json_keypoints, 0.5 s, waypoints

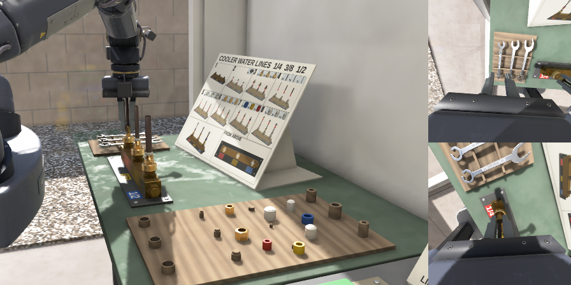R 381 276 881, 0 0 -100, 96 -27 0, 13. L 409 492 950, 0 0 -100, 0 -100 0, 24. Base. Camera 195 -843 1131, 34 91 -26, 94 -35 1
{"right": {"points": [381.0, 275.5, 1000.7, 365.6, 280.4, 880.7, 397.0, 271.5, 880.7]}, "left": {"points": [409.5, 492.5, 1070.1, 408.9, 470.4, 950.1, 408.9, 514.1, 950.0]}, "base": [0.0, 0.0, 0.000]}

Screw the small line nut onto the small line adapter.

{"right": {"points": [380.4, 275.3, 1000.9, 376.3, 289.8, 880.8, 384.4, 260.3, 880.9]}, "left": {"points": [409.2, 492.4, 1070.1, 408.7, 470.4, 950.2, 408.7, 514.1, 950.1]}, "base": [0.0, -0.2, 0.000]}
